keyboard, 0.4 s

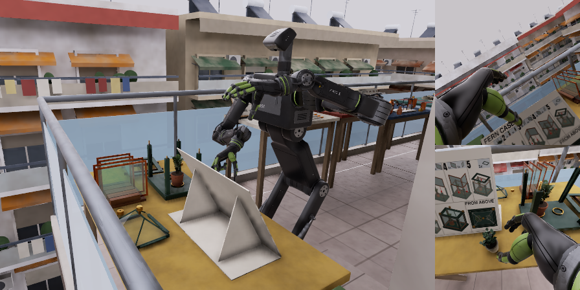R 56 505 1235, 13 77 -62, -98 1 -20, 60, tips 15 9 125, 24 84 126, 6 84 125, -10 40 66, -21 39 60. L 74 168 983, -62 78 -3, 74 60 29, 96, tips 15 12 123, 21 -106 124, 4 -106 125, -13 -107 122, -28 -104 102. Base. Camera 609, 1 29 96, 100 -3 0

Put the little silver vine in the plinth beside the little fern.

R> f10 s8 x1
